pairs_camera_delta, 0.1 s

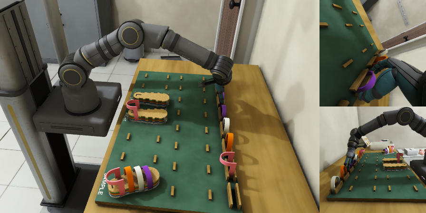R 251 -46 1037, 25 79 57, 11 -61 79, 64, tips 13 1 104, 17 78 105, 3 78 105. Base. Camera 650, 1 -79 -61

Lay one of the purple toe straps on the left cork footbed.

position x=+0 y=+0 z=+0 grip=-2 thumb thumb_x=+0 thumb_y=+3 thumb_z=+0 index index_x=+0 index_y=-2 index_z=+0 middle middle_x=+0 middle_y=-3 middle_z=+0 | base forward=+0 left=+0 turn_left=+0.0
